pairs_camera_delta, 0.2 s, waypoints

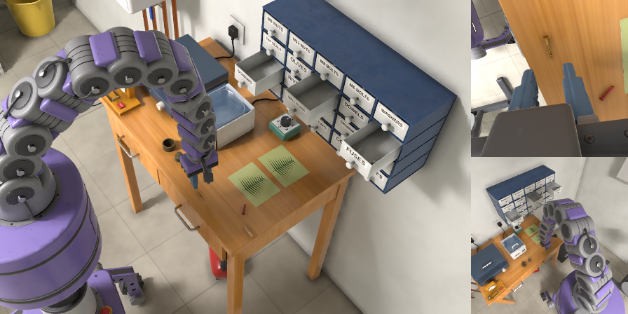R -102 69 1586, -1 61 79, 87 -39 31, 31. Base. Camera 2164, 1 -61 -79

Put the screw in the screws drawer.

position x=+1 y=+19 z=+24 rotation rx=+0.3 ry=+0.4 rz=-0.3 grip=-3 | base forward=+1 left=+0 turn_left=+0.0
